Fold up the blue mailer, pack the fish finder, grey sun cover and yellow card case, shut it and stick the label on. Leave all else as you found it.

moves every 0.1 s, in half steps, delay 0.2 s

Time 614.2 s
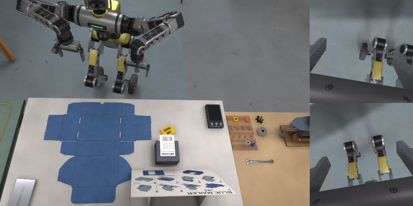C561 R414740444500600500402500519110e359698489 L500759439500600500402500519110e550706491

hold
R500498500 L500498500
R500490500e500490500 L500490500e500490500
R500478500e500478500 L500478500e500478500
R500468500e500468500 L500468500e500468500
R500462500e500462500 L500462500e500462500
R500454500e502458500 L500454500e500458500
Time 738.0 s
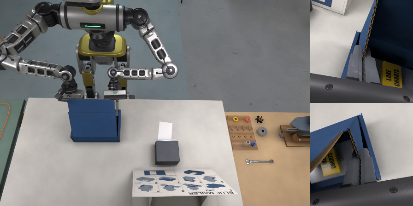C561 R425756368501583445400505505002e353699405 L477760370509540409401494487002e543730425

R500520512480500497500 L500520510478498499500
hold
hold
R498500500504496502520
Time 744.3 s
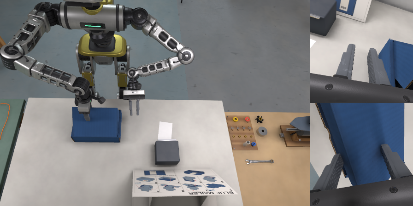C561 R443757370501599486504486401064e375686397 L502760371508543410401497490022e564716441

R498526506476500499500
R498524506478500499500
R500522504482500501500
R498514506500498502500
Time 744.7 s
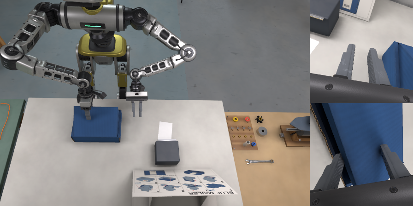C561 R443763372502593464503464407062e375687397 L504760370508545411401496489022e565714442

R498504508518498501508
R498500510528500501500
R500498512530500503515
R500498512530500503500
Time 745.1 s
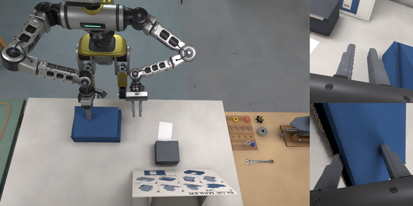C561 R443765373502593462504462407063e375688397 L504760370508545411401497489022e565714442

R502496514530500501507e502498500
R499498522534500501500
R499498524534500501520
R499510520522500501500
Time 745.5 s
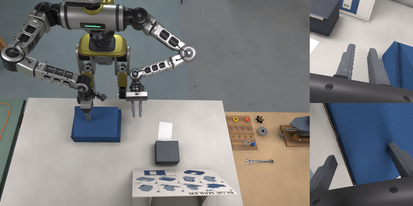C561 R443765376501599484504484401086e375688397 L504760370508545411401497489022e565714442

R500520512
R500526510
R500526508
R500524504
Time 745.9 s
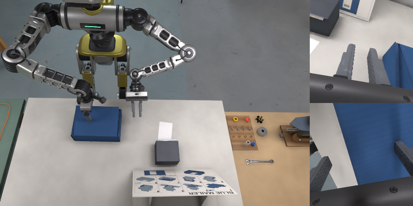C561 R443766380500600499504499400106e375691397 L504760370508545411401497489022e565714442

R500522504
R500520502
R500516502
R500510502
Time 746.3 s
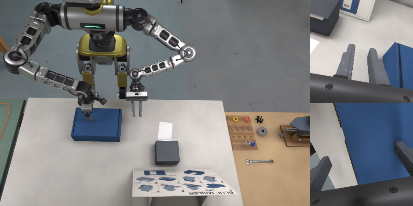C561 R443771380500600499504499400106e376693397 L504760370508545411401497489022e565714442

hold
hold
hold
hold
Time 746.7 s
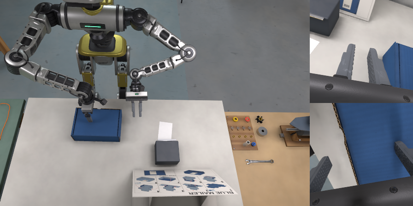C561 R443772380500600499504499400106e376694397 L504760370508545411401497489022e565714442

R496458494502502500460 L524506499516478515540
R493416480502508498460e482452505 L548510500531456529540
R482420443498532492460 L554510502537448535540
R471452409494558488460 L554512504537448535517e502476494
R464470391492568486460 L550514504539448535500
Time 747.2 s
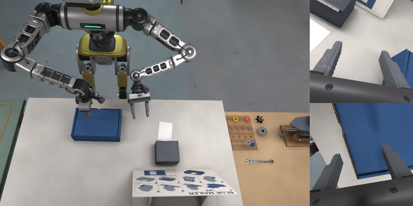C561 R441761377502600499498499400051e374689397 L511761370518560422407486467067e565713442

R464476387491568484474 L548512504539448535500
R462476387491568484500 L548516504537448535500
R462476385490566486500e504500500 L550522500537448535500
R462476385490566486500e518500495 L564536488537448535500
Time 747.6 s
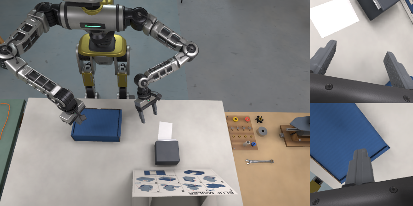C561 R433754353511599490449497414000e369687399 L522764370524584452433479429079e565709441

R463476395492562486500e526498493 L579548479537450535500
R478486435494538492500e518500497 L577552474533454533500
R495494478496514498500 L569548474529458529500
L551536482521468521500
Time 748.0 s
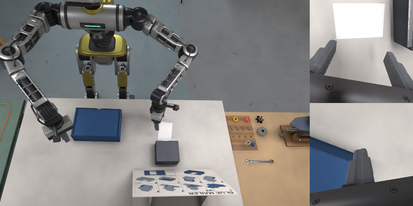C561 R425749330514597479415501447000e372688398 L537773367511598486471490405079e564709439

L524516493510484508500
hold
hold
L502500500500500500500
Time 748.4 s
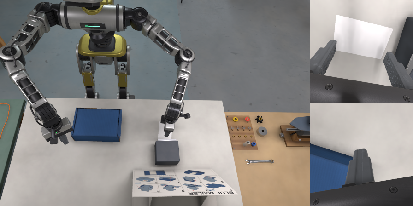C561 R425749329513597478414500449000e373688398 L545779364500600500491500400079e560712433

R500500500
hold
L498516502
L498542504
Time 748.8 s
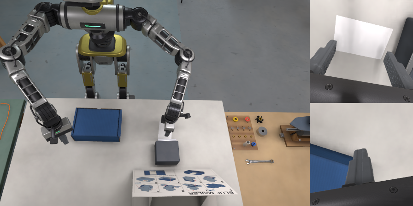C561 R425749329513597478414500449000e373688398 L546778364500600500491500400079e560712433

L500556504
L500554504
L500542502
L500528500
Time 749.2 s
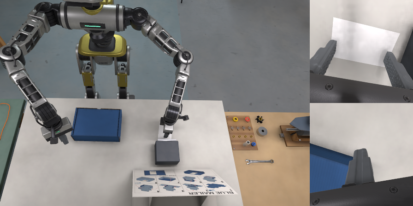C561 R425748329513597478414500449000e373688398 L545788364500600500491500400079e559715433

L500516500
L500510502
hold
hold
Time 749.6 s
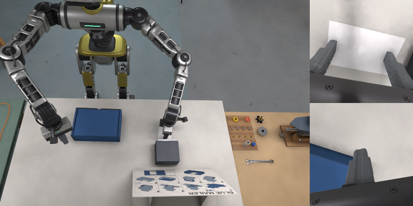C561 R425748329513597478414500449000e373688398 L545792364500600500491500400079e558717433

L503508518500506500500
L509508534500514500500
L513508538502528500500
L513508532500542500500
L511508524500552500500e515488519
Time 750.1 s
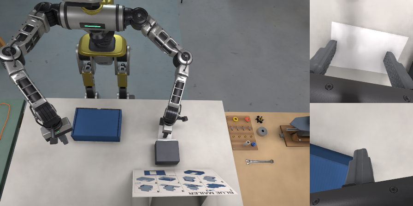C561 R425749329513597478414500449000e373688398 L546792367500600500486500401079e560717435

L513508522500558498500
L515508519500560500500
L513508518500562500500
L515508521500562500500
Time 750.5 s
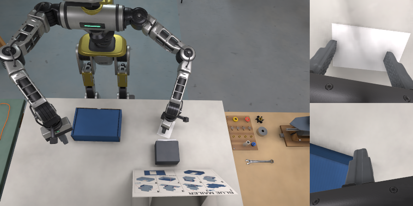C561 R425749329514597478414500449000e373688398 L548792372500600500451500413079e563714439

L513508520500562500500
L513508520502562500500
L513508518500562500500
L515508519500562500500
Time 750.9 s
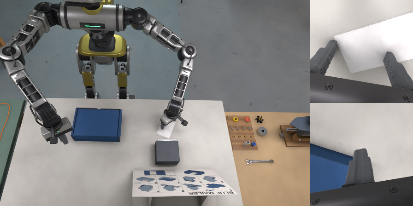C561 R425748329513597478414500449000e373688398 L550792376500600500417500444079e565713443

L513508520502562500500
L511506520502560500500
L511506518502560500500e508488510
L511508524504562498500
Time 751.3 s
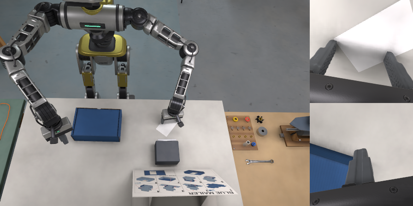C561 R425748329513597478414500449000e373688398 L552792380500600500401500487079e567712446

L511506520502562500500
L511508520502562500500
L511508520502560498500
L511506518502560500500
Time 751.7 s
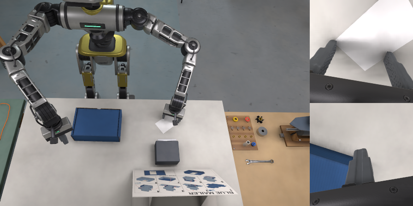C561 R425748329513597478414500449000e373688398 L554792383499600499405500532079e569710449

L511506520502562498500
L509506520502560498500
L511506522502560498500
L513506522502560500500
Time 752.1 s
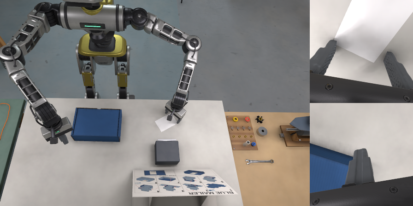C561 R425748329513597478414500449000e373688398 L556792386500600499430501571079e570709452

L515506523502560500500
L511506520502560500500
L511506518502556498500
L506506512502536500500
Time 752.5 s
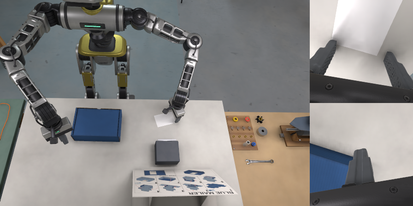C561 R425748329513597478414500449000e373688398 L558792390499600499469501595079e571707455

hold
hold
L502506504
L502504504502498498500
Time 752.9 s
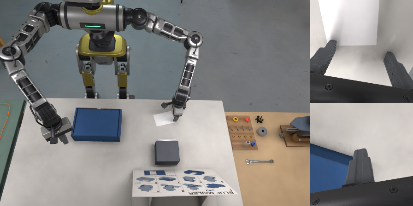C561 R425748329513597478414500449000e373688398 L559792392499600499496501600080e572706456

L500490502502488498500
L494478500502474500500
L484478489500450500500
L478490485500428500500e496498486
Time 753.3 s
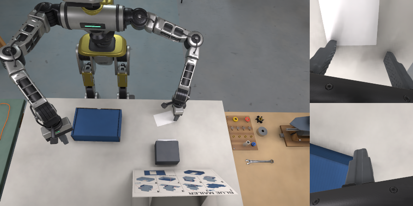C561 R425749329513597478414500449000e373688398 L559791392500600500489500599079e572706457

L474498485500420500500
L476500485500418500500
L474500487500418500500
L476500485500418500500
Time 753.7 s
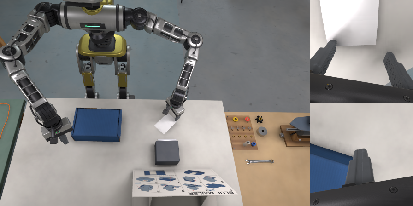C561 R425748329513597478414500449000e373688398 L554789390500600500440500580079e571706455

L476500485500418500500
L476500485500418500500
L474500487500420500500
L478502487500422500500e493504482
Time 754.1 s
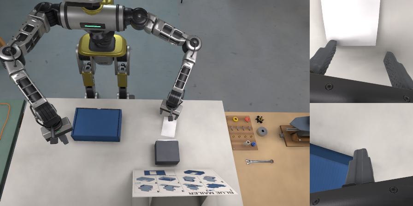C561 R425748329513597478414500449000e373688398 L549789386500600500404500529079e570708451

L482508489500438500500
L488516492498458500500
L492520498500478500500
L498518500
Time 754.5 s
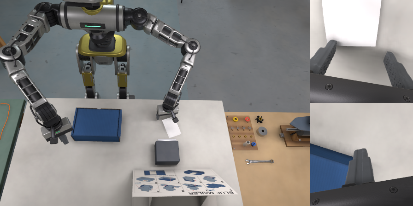C561 R425749329513597478414500449000e373688398 L544790384500600500402500478079e568710448

hold
L504506500498502500500
L514506502500514500500
L526506505500528502500
